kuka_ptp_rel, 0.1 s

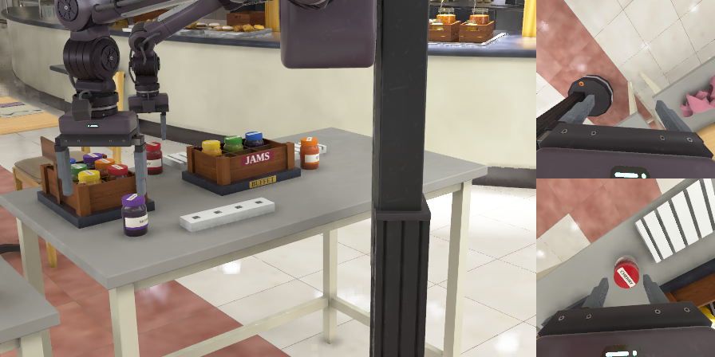R joints 81 46 -115 47 -61 17 -8, 553 -472 109, 0 1 -100, -96 -26 0, 62. L joints 119 81 -129 107 -79 1 -156, 402 423 243, 0 0 -100, 100 -2 0, 110. Torso joints 903. Base. Camera 45 1484 586, 8 -95 -29, -100 -8 -2

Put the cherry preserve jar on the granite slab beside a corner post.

R: PTP_REL {A1 -0.06, A2 -0.23, A3 -0.05, A4 -0.33, A5 -0.02, A6 0.14, A7 -0.05}
L: PTP_REL {A1 -0.09, A2 -0.19, A3 -0.03, A4 -0.20, A5 0.11, A6 0.10, A7 -0.03}
